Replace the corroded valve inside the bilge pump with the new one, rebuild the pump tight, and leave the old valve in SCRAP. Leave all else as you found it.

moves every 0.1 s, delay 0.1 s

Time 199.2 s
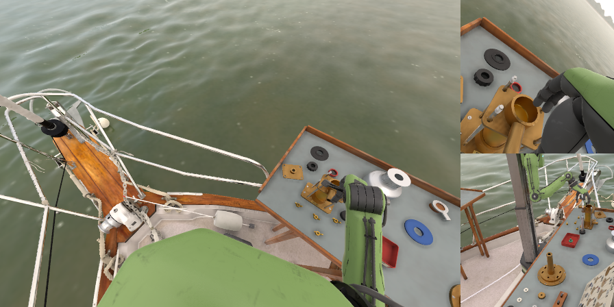C557 R606639300510599500572493569073t515503624i524591626m506590625r490540566e578623216

R532494486503515498500
R537503485503517498500
R540509484503517499500
R539513485504516499500
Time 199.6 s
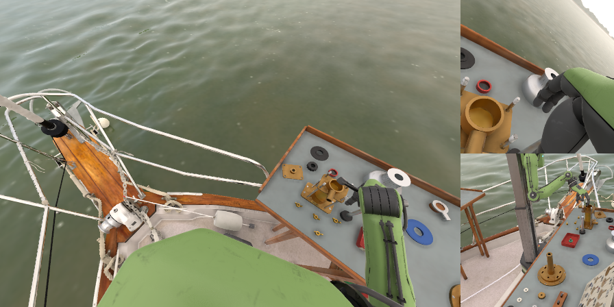C557 R619636295513599502586488550073t515503624i524591626m506590625r490540566e588617211

R535514486504514499500
R527512489503511499500
R519507492502508499500
R509503496
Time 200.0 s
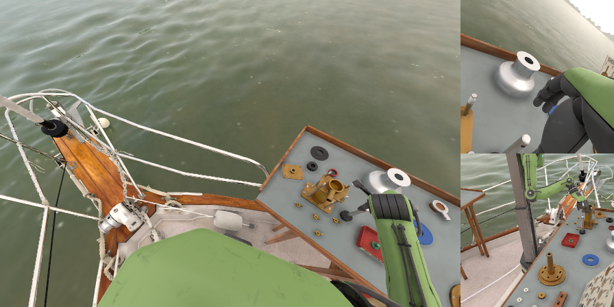C557 R633642289515599504593485532073t515503624i524591626m506590625r490540566e594611206

hold
hold
R500499500
R500500500t500504500i500498499m500496500
R500502500500499500500t500512500i500490499m500488500
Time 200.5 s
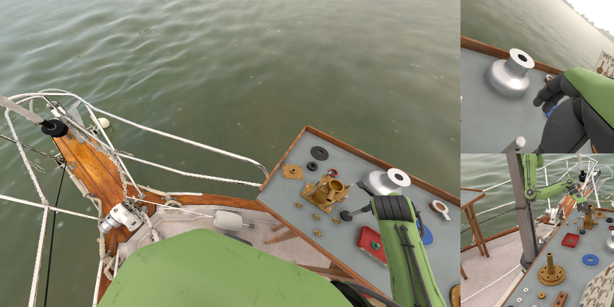C557 R636643288515599504595484528073t515503624i524591626m506590625r490540566e596610205

R500505500t500512500i500490500m500488500
R499508500500498500500t500511500i500487500m500488500
R499510500500496500500t500504500i500495500m500495500
R499513499500495500500t500502500i500495500m500496500
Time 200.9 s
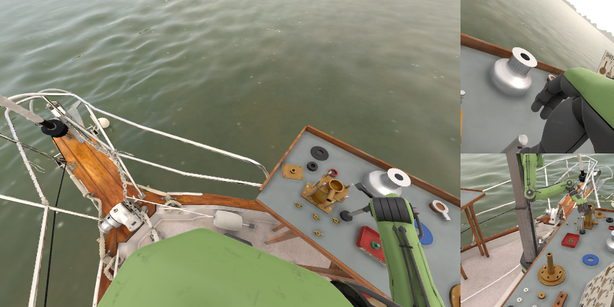C557 R636645288515599505594484530047t515516624i524578625m506577625r490540566e595610205

R499517499500494500500t500502500i500497500
R499522500500492500500t500503500
R500524500500491500500t500507499i499497499m500496499
R500521500500493500500t500502500i500499500m500499500
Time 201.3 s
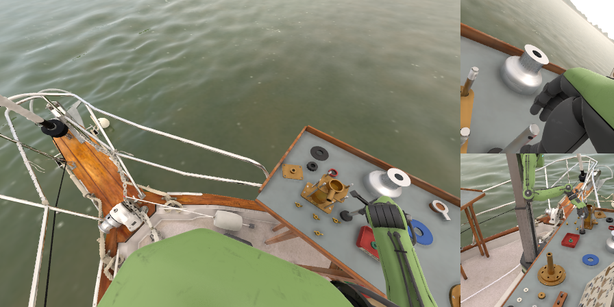C557 R636653288514599506590484540041t515518624i524575625m506574625r490540566e593611202

R500516500500495500500t500506499i500496500m500497499
R500508500500497500500t500499500i500500501m500502500
hold
Ri500502500
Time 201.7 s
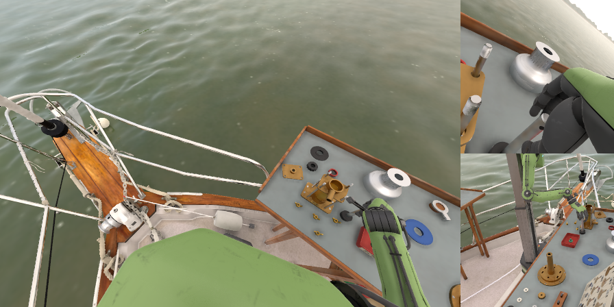C557 R636659288514599507588484545035t515522624i524572626m506573625r490540566e591612200

R499500500
hold
hold
R500500501
R500501501
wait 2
